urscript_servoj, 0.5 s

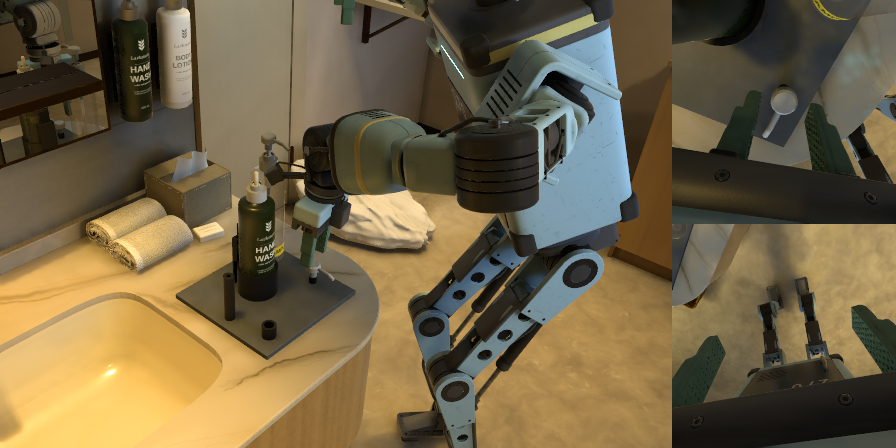R joints 137 16 -66 97 -61 115 -87, 363 -46 398, 0 0 -100, 0 -100 0, 110. L joints -44 122 56 124 89 -66 30, 427 268 75, 9 -6 -99, -53 -85 0, 39. Torso joints 434. Camera 530 1207 755, -12 -83 -55, -99 11 6
servoj([2.3985, 0.2841, -1.1474, 1.6981, -1.0563, 2.0102, -1.5206]) # right
rq_move(0) # right
servoj([-0.7637, 2.1272, 0.9730, 2.1560, 1.5494, -1.1531, 0.5311]) # left
rq_move(164) # left
set_torso([0.434])

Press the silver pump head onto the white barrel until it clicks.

servoj([-0.7874, 2.1365, 0.9562, 2.1515, 1.5170, -1.1233, 0.5451]) # left
